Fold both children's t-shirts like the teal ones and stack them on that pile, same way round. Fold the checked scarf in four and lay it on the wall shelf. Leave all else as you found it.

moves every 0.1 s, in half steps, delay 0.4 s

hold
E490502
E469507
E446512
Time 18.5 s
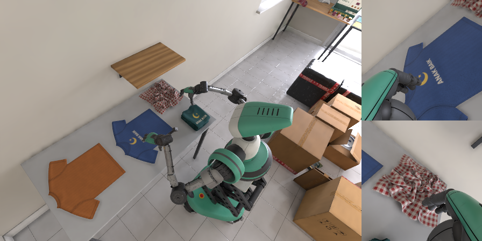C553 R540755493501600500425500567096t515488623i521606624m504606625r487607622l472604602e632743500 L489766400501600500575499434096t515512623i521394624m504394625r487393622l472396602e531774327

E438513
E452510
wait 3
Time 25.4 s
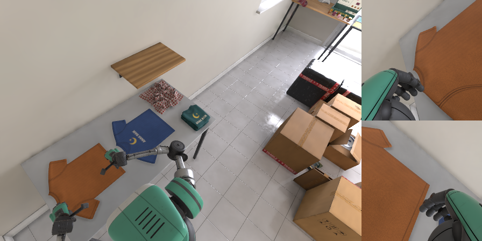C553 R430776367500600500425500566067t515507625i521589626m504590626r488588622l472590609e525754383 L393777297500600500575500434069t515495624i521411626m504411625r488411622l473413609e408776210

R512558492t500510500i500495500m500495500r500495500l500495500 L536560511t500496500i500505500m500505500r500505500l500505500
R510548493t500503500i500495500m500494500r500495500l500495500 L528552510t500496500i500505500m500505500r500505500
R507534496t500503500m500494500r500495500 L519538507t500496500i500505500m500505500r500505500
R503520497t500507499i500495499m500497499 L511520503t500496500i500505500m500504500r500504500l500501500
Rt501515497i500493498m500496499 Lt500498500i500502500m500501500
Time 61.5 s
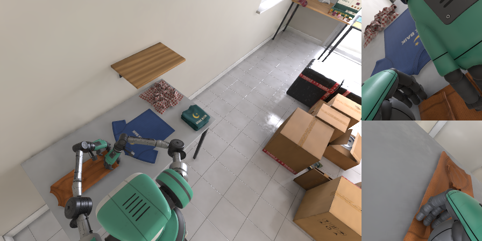C553 R426799374498600499434498425036t515521624i521572626m504572625r488573621l472574610e523762391 L405800395499600500434499425036t515479625i521428625m504428625r488427622l472425609e408752299

R499508499t503528490i499484496m500492498l500498500 L499508499t503470490i499515496m500508498r500502500l500502500
Rt503525490i499484496m500492499r500498500l500497500 L499506499t503475490i499514496m500508498r500503500l500503500
R500506497t502517493i500488497m500492499r500496500l500496500 L499504499t502484494m500507499r500505500l500505500
Rt501510496l500496500 L497504497t502489495
R499506499m500494499r500496500l500496500 L497506497t502488495i500511497m500505499r500504500l500504500
R499508499t501510496i499490497m500494499r500496500l500496500 Lt502489495m500506498r500503500l500504500
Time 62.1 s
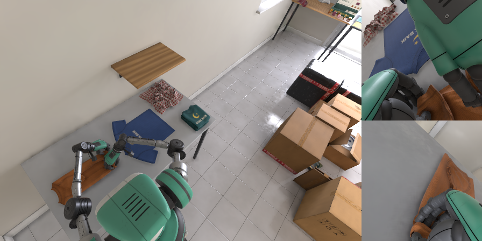C553 R426800373499600499434499425004t517544619i520561623m504565623r488566621l472568610e522762391 L405801394500600500434500425005t516457619i520438623m504434624r488433622l472431610e407753298

R499508499t501511496i499489497l500496500 L496508498t502486494i500513496r500503500
R499508499t501512495i499488497m501494499 L495508497t502484493i500514496m500506498
R497510497t501515493i500486495m501493498r500498500 L496508496t502483492i499515495m501507498r500502500
Rt502518491i500485494m501493498l500498500 L496510496t502481491i499517495l500501500
R499508496t502519491i499485494m500493498r500498500 Li499517494m501508498r500502500l500502500
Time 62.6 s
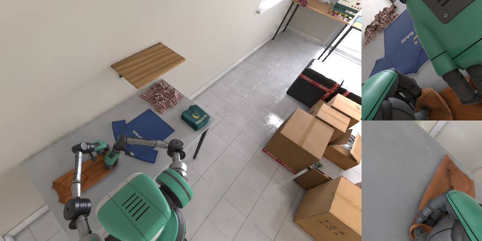C553 R426800373499600499434499425000t517545619i521560624m504561623r488560621l472562610e522762391 L405801394500600501434500425002t516456620i521438624m504438624r488439622l472438610e407753298

Rt502520490i499484494m500493498 L495510497t503480490i500518494m500508497
R497508497m500492498r500498500l501499500 L493510495t503479489m500509497r500502500l500502500
Rt502520490 Li499519493
R497510497i498483493l500498500 L496510496l500502500
Rt501522489m500492497r500499500 Lt502478489m501509497r500501500
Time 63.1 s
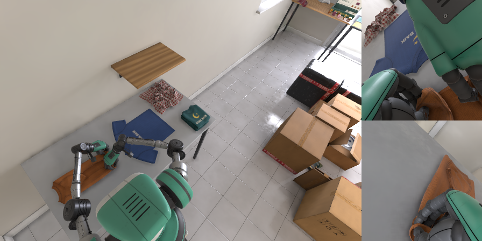C553 R425800372499600500434499425000t517545620i521559624m504559624r488557621l472559610e522762391 L404801394500600501434501425001t516455620i521438625m504439624r488442622l472440610e406754297

R499508499 L495510497i499520493
R500508500i499482493 Lr500501500
Rr500499500 Lm500509496r500501500l500501500
L496512498t502477488i499521492m500510496r500502500
Rm501491497l500499500
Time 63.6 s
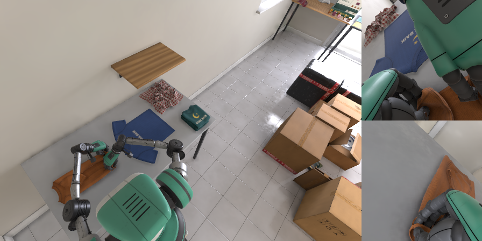C553 R425800371499600500434499425000t517545620i520559625m503558624r488555621l472556610e521762391 L404801393500600501434501425001t517455621i521438625m504440625r488444622l472443610e406754296

hold
Rt503522489i501481493r500499500 Ll500501500
R499508501 L495510497
R499498499t502523488 L493500495t503476487
R499486499t502524488i498481492m501491496r500499500l501499500 L490488495501500499500i499522492
R495470494m501490496 L488468492503500497500e480488486
R493458490501500499500i497481492r500499500 L487452488503500495500r500501500e474482483
R491454487r500499500l500499500 L484450485503500495500m501510496l501501500e477484480
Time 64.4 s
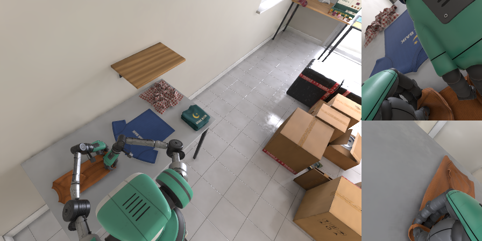C553 R425800371499600500434499425000t518544621i522558625m504558625r488554621l472555610e521762391 L404800393500600501434501425000t517455621i521438626m504441625r488446622l472444610e406754296

R488458487500500497500t502524487i498480491m500489495 L483456483504500496500
R485460484502500496500r500499500 L478458482506500495500t503475487
R481462479504500496500 L474462477506500495500i500522491
R477462475506498495500 L473464473507500493500
R473464473506500495500 L471464470507500493500r500501500l500501500
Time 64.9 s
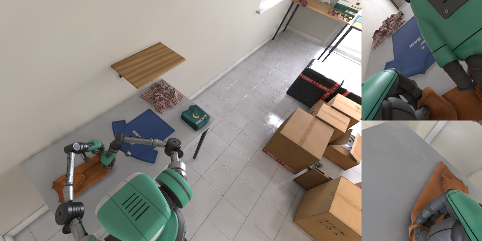C553 R423790369500600500434500425000t517545621i520559626m504558625r487552621l473554610e518760392 L400791390504600504434505425000t517455621i520438626m504442625r488447622l472445610e400752293

R471468470506500495500 L468468467506500492500t502477487i496523491
R468472467506500495500 L468472467506500492500t502477487m500506497
R466476466504500496500 L466478466507500493500r500501500
R468480467504500496500 L465480467507500493500i491519492m501507497r500501500l500501500
R466484466504500496500 L464484465507500493500t503478488
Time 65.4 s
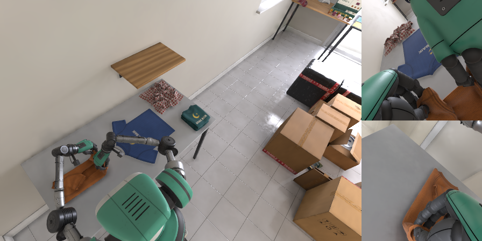C553 R416779362505600505434507425000t517545621i520559626m503558625r487552622l473554610e505755392 L392779383510599511435515426000t517452621i526440626m504446624r488448622l473446610e393752284

R467488463504500496500 L465490464506500495500r500501500
R467492463506500495500 L464492463507500493500i497523490
R467490463507500496500 L464492463507500493500
R472494469e464482484 L471496467506500495500
R480498478501500499500 L480498478504500496500
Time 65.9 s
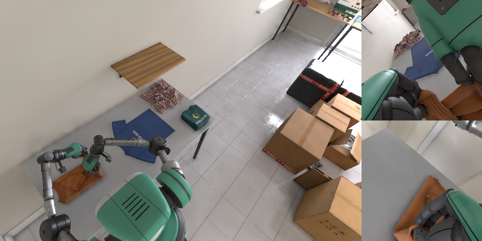C553 R407774353510599509435513425000t517545621i520559626m503558625r487552622l473554610e491751388 L382775374516597518436524427000t514450620i521438627m504446624r488449622l473447610e388754276

R489500488501500499500 L491498490
hold
L500500500
R501498501
hold
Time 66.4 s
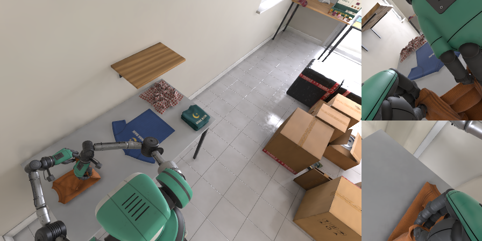C553 R400773346513598513435518426000t517545621i520559626m503558625r487552621l473554610e483748384 L376773367520595523437531428000t514450620i520438627m504446624r488449622l473447610e386756270

hold
R492500491500502500500 L495500494501502499500
R483502483501502499500 L485500486503502497500
R473502473503502497500 L477502477506502495500
R467504466506504497500 L472504472507504493500
R465506464507506496500 L468506470507504493500
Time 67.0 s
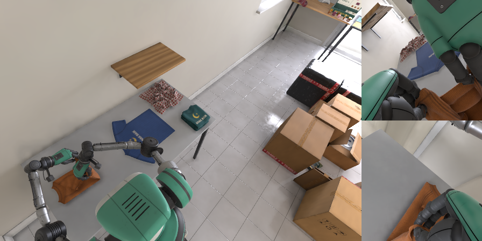C553 R400773346512598513435518426000t517545621i520559626m503558625r487552621l473554610e482748383 L376773367520595523437530428000t514450620i520438627m504446624r488449622l473447610e386756270

R465506467504506496500 L469506471507504493500
R466508468504504496500 L470506473507504493500
R466510468506504497500 L470508473507506493500
R466514468506504497500 L469514471506504495500
R466520468504502496500 L470520473504502496500
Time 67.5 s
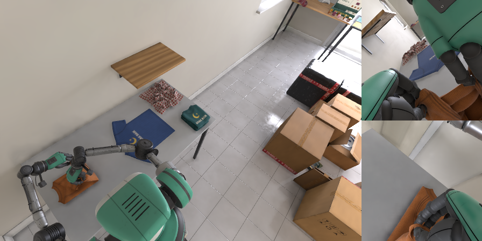C553 R393774339516597516434523429000t517545621i520559626m503558625r487552621l473554610e474746377 L370774361526593527437537432000t514450620i520438627m504446624r488449622l473447610e386756268

R468524470506502495500e469480463 L470526473504502496500
R471528470507504496500e472474466 L472530474504504496500
R473532473504504496500e475478466 L476532476503504495500
R476534476503502497500e476484465 L477534477503502495500
R477536480e480488469 L478538482
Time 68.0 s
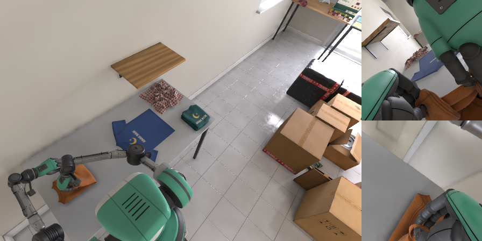C553 R384778331521596520432529432000t517545621i520559626m503558625r487552621l473554610e464743367 L361778354532589532437545437000t514450620i520438627m504446624r488449622l473447610e385756267

R480536480e486494472 L481536485
R485532486e490502480 L487534488
R492524491 L495524491e506472527
R497514497 L497514494e505482517
R499502499 Le501492507
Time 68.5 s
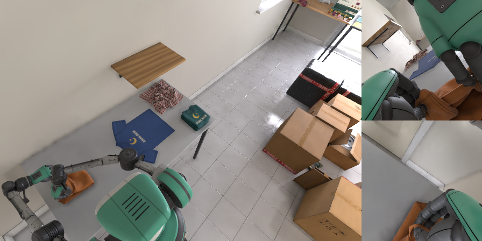C553 R376787324525594523432534435000t517545621i520559626m503558625r487552621l473554610e458738357 L354787347537587534438550440000t514450620i520438627m504446624r488449622l473447610e385752270

hold
hold
hold
hold
Rt502518492i500483494m501492497 L500498500500500503500t504482490i500524491m501507497e496514487
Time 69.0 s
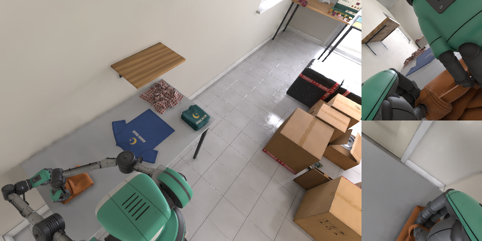C553 R374792322524594523432534435000t517545621i520559626m503558625r487552621l473554610e456738354 L352792345536587534438550440000t514450620i520438627m504446624r488449622l473447610e386747276

R499500499499502501500t501515494i500485495 L500498500497500505500t503494497i500516494m500502499r500496500l500497500e494526476
R497502497496502504500t500510496i500488496m501495497r500502500l500502500 L499500499493498507500t501510503i500506498m500497501r500492500l499492500e493528471
R497502497494502505500t499499500i499496498m500499498r500505500l500505500 L499500499490498509500t499514504i498504498m500497500l500495500
R497502497494504505500t498488502i499504499m500505499r500508500l500510500 L497498497491498511500t500522505i499499499m501491501r500492500l500491500
R496502496495504507500t498490503i499501500m500501500l500506500e504498510 L499498496491498511500t500515503i499501499m500495501r500497500l500497500
R496502493495502507500t498485502i500508500m500507500r500509500l500509500 L497500494491498511500t500511501i500494500m500493501r500493500l500493500
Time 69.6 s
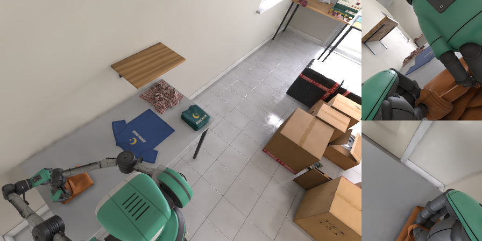C553 R373792322524595522431532435000t517544622i522559626m504558626r487552621l473554610e456739354 L352792345534588532436547439000t515450620i522438627m504446625r488448622l473446609e385751272

R496502496496502504500t499493501i500503500m500503500r500505500l500504500 L497500494491498511500t500501500i500498500m500499500r500498500l500497500
R496504496496504504500t500491500i500508500m500508500r500509500l500508500 L497500494490498509500t500503499i500493500m500494499r500493500l500492500
R495502494494504505500t500499500i500501500m500501500r500502500l500502500 L496500496488498511500t500499499i500498500m500499499r500498500l500498500
R492500494494504508500t500495500i500505500m500505500r500506500l500506500 L496500493488496513500t500505500i500494500m500494500r500494500l500494500
R492500494494504508500t500497500 L496500493486496515500t500504500r500496500
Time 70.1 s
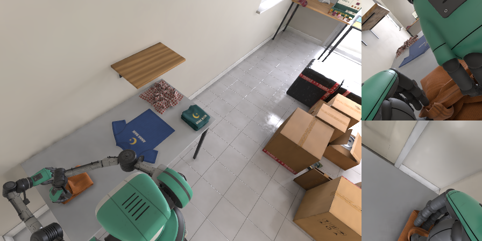C553 R372793320519597517428525436017t515531624i521563625m504563625r487562621l472565610e458740357 L351793344524594524433534434020t515472625i521438625m504437626r488437622l472436610e384754266

R493500493492504509500 L496502490485496513500
R492502491492506509500e506500513 L495502488485496513500
R491502490492506509500e504494510 L495502488485496513500
R489500488494506508500e503496506 L492500485485496513500
R487500485494508508500 L488500481487496512500
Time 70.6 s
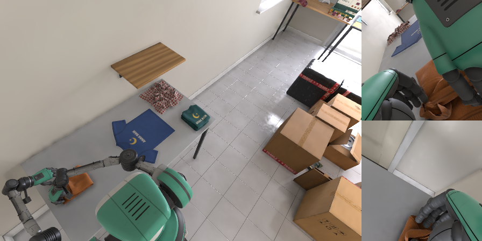C553 R370794319514598512424518437028t515525624i521568625m504569625r487569621l472571610e459741358 L350793342513598515432520429028t515475624i521432625m504432625r488431622l472429610e383755263

R484500479494508508500 L483502478490496509500
R479500473495510507500 L476500473491496508500
R476500470495512507500 L473500467493496507500
R481500476497510505500 L477498472494496505500
R489496485497510505500 L484496482496496504500
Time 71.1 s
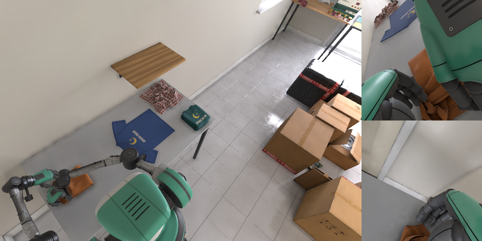C553 R367794315506600505420508441031t515524624i521569625m504570625r487571621l472573610e460741360 L347794338501600501434501425031t515476624i521430625m504430625r488430622l472428610e382754260

R497490494497510503500 L493490490500498500500
R503482497499510501500 L499482493503498497500
R507472496500508500500 L502472493504496496500
R510464493500508500500e502472511 L502464493504496496500
R512456495500508500500 L503458492504496496500
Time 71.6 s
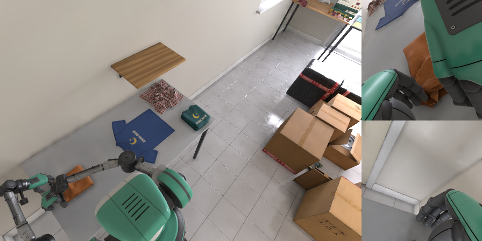C553 R361794309501600500414501450031t515524624i521569625m504570625r487571621l472573610e458742357 L341794330495600494437492423031t515476624i521430625m504430625r488430622l472428610e381753256

R514452495500508500500 L505452493506496497500
R513458496500506500500 L505458493
R510468496500504500500 L504468496503498497500
R504482499 L503482497
hold
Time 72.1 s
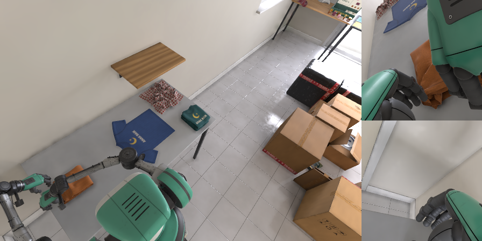C553 R363786308500600500410500456031t515524624i521569625m504570625r487571621l472573610e459737359 L341786329498600498439497421031t515476624i521430625m504430625r488430622l472428610e380751253

hold
R501500499
R504498499500502500500
R518496508500504500500 L503498500
R536492519500506500500 L506496500500502500500
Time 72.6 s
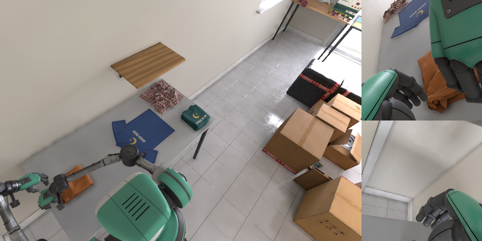C553 R365779307500600500409500460031t515524624i521569625m504570625r487571621l472573610e459733361 L342779328500600501441500420031t515476624i521430625m504430625r488430622l472428610e379750251

R556486533500508500500e535484554 L510492502
R570482542501510499500e550480565 L514490504500504500500
R577480547501510499500e559484566 L517492507
R577484550499512499500e563488562 L518494508497504500500
R572486554499512499500e563490556 L521496508
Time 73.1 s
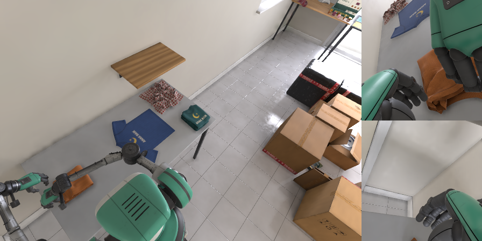C553 R369779309500600500407500462031t515524624i521569625m504570625r487571621l472573610e462733365 L342779328500600501440500420031t515476624i521430625m504430625r488430622l472428610e379750251

R569488556500512497500e567492550 L523496511500504500500i500499500m500499500r500499500l500499500
R565492560501514499500e567496545 L525498513
R560492564500516500500e573496542 L528496513500504500500t500502500i500498500r500498500l500498500
R560496567499518501500e577498538 L533502516499504501500i500499500m500499500r500499500
R559494568500520503500 L537500523499504501500t500502500i500498500m500498500r500498500l500498500
